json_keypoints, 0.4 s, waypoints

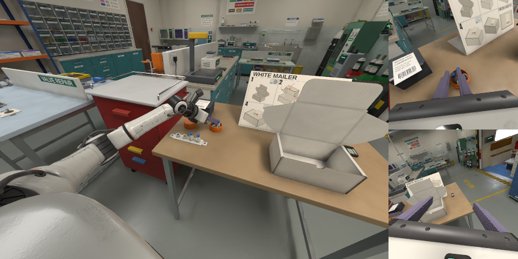R 398 -370 329, 92 10 -38, -6 -92 -39, 128. L 700 309 53, 78 -25 -57, -31 -95 0, 23. Base. Head 35 36. Camera 142 50 427, 67 46 -59, 57 -82 0
{"right": {"points": [287.9, -381.9, 374.3, 403.0, -302.3, 357.7, 393.8, -438.4, 300.3]}, "left": {"points": [606.1, 339.3, 121.5, 693.1, 288.4, 52.9, 706.5, 329.7, 53.0]}, "base": [0.0, 0.0, 0.000], "head": [0.604, 0.626]}

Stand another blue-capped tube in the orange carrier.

{"left": {"points": [606.0, 339.3, 125.7, 692.3, 285.9, 57.1, 707.3, 332.0, 57.2]}}
